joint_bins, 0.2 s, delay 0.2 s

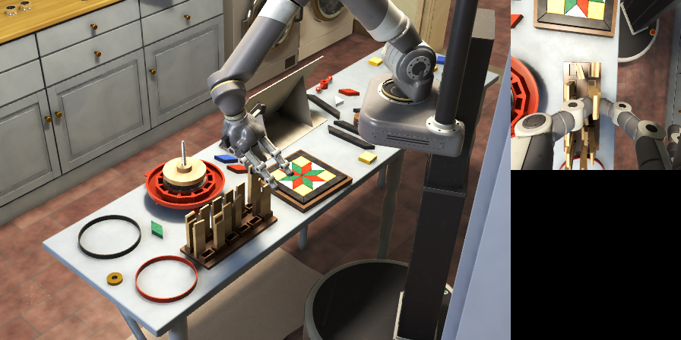R joints -32 35 7 106 -25 64 -127, 430 270 1007, -19 -19 -96, -88 47 8, 2, tips 0 -14 175, 30 113 166, 0 11 177, -30 113 167. Torso joints 875. Base. Camera -11 1821 2147, 22 -78 -58, -96 -27 1

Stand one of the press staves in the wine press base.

135 136 122 104 128 148 132 0 128 128 128 128 124 130 128 128 128 128 124 131 128 128 128 128
